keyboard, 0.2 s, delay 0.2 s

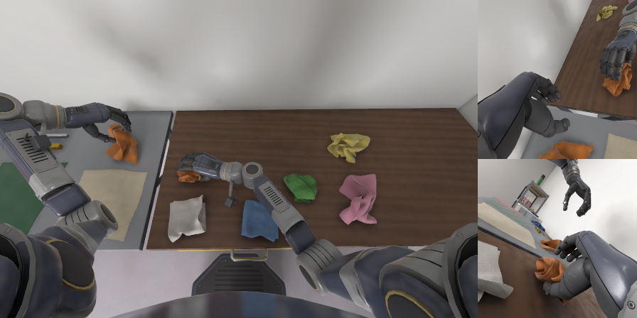R -177 625 336, -68 71 18, -68 -70 19, 55, tips 15 12 124, 21 82 126, 4 82 125, -13 82 122, -27 84 109. L -371 469 392, 19 97 15, -75 25 -61, 40, tips 15 -19 125, 21 -74 126, 4 -75 125, -12 -75 122, -28 -77 109. Base. Head 0 57. Camera 1471, 0 84 54, 100 0 0

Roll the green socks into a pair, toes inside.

R> d4 r4 s1 l1 x1 L> x1
